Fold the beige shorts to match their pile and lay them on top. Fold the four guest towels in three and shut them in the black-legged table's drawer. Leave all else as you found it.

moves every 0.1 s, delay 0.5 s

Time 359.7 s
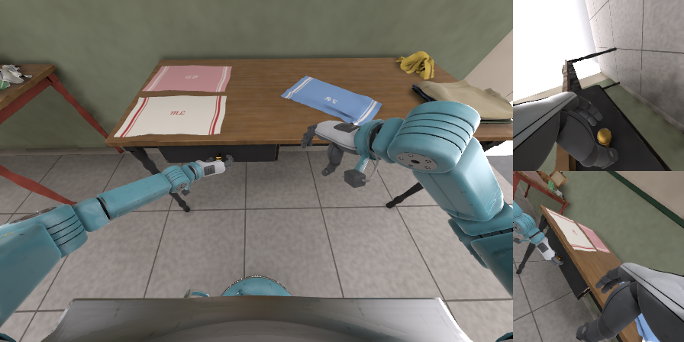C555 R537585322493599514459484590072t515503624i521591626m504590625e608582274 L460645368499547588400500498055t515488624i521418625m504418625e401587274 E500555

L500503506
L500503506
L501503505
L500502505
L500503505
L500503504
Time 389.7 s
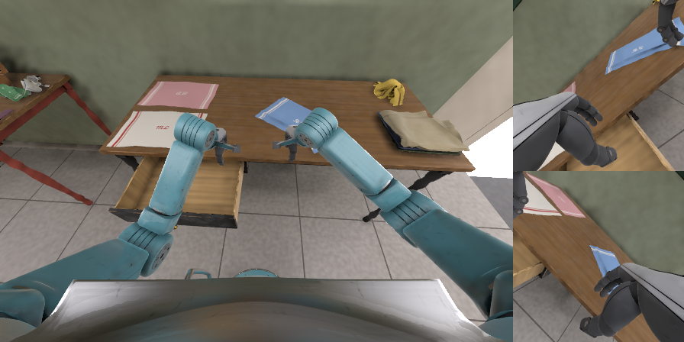C555 R529616353500600500498500600052t515514624i521580625m504580625e587591287 L470616350500600500501500400052t515487625i521420625m504419625e442605273 E500555

B508461509
B506470507
B503479505
B502488503
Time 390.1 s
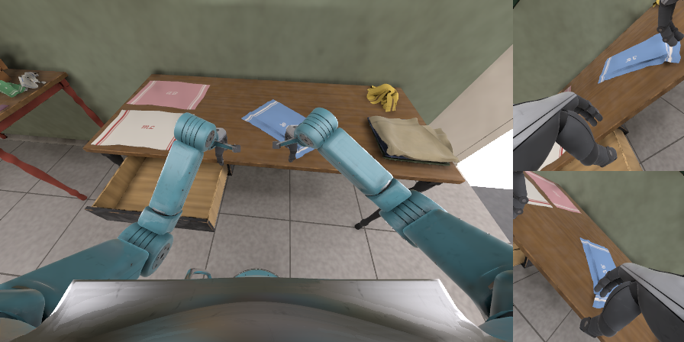C555 R529616353500600500498500600052t515514624i521580625m504580625e586591286 L470616350500600500501500400052t515487625i521420625m504419625e440605272 E500555

B501495502
B504494503
B508487506
B513477511
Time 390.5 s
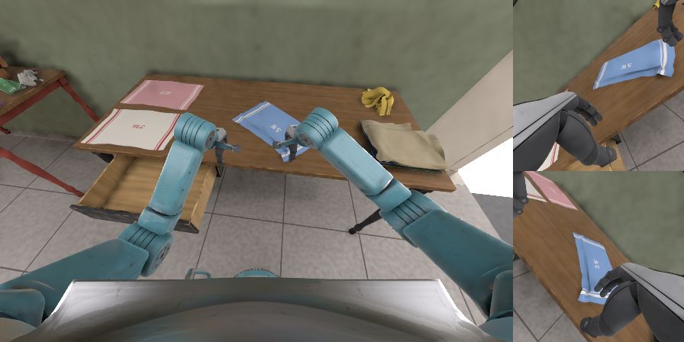C555 R529616353500600500498500600052t515514624i521580625m504580625e584591286 L470616350500600500501500400052t515487625i521420625m504419625e439605272 E500555

B518469515
B523462518
B526456520
B529451523
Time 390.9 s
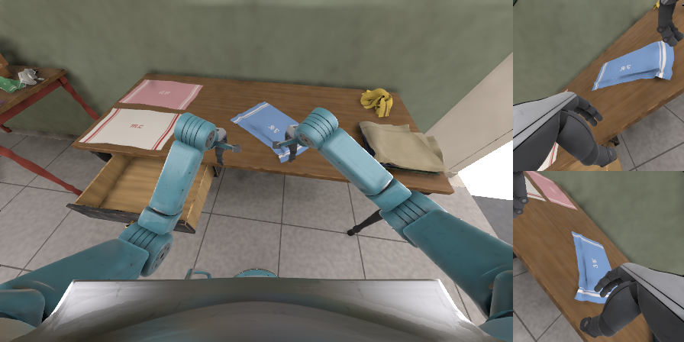C555 R529616354500600501498499600052t515514624i521580625m504580625e586592287 L471616350500600500501500400052t515487625i521420625m504419625e440605273 E500555

B532448526
B534445527
B535443528
B536442528
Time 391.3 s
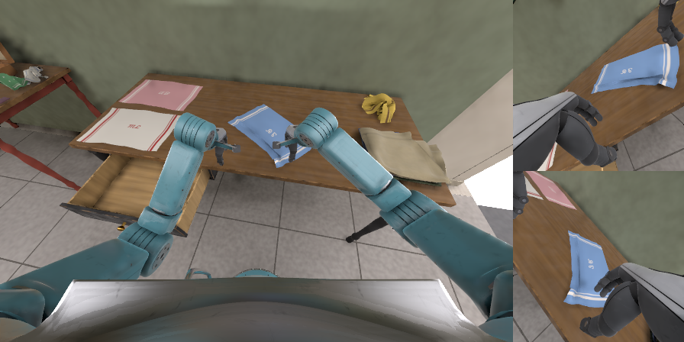C555 R529616353500600501498499600052t515514624i521580625m504580625e587591288 L471616350500600500501500400052t515487625i521420625m504419625e441605273 E500555

B536442528
B535444527
B533447526
B530451524
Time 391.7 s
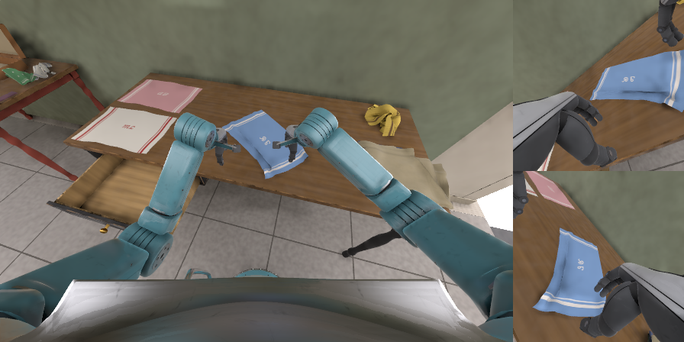C555 R529616353500600500498500600052t515514624i521580625m504580625e587591288 L471616350500600500501500400052t515487625i521420625m504419625e441605273 E500555

B527455522
B523461519
B519468516
B515475512
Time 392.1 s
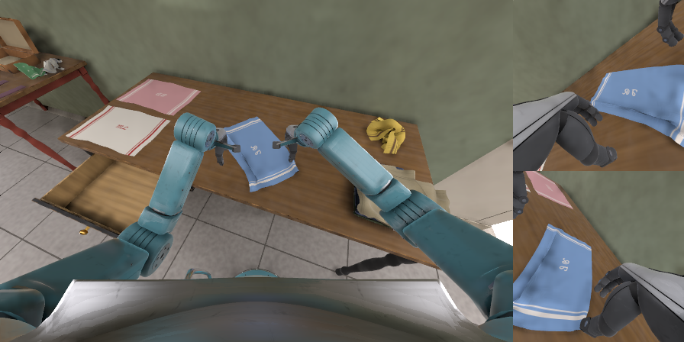C555 R529616353500600500498500600052t515514624i521580625m504580625e586591288 L470616350500600500501500400052t515487625i521420625m504419625e440605273 E500555

B511482508
B506491504
hold
hold
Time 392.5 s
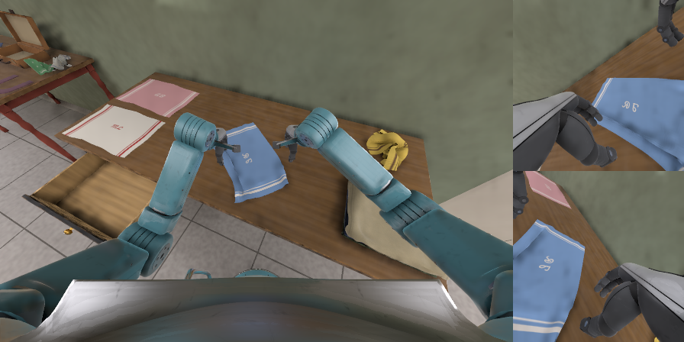C555 R529616353500600500498500600052t515514624i521580625m504580625e585591287 L470616350500600500501500400052t515487625i521420625m504419625e439605272 E500555

hold
hold
hold
hold
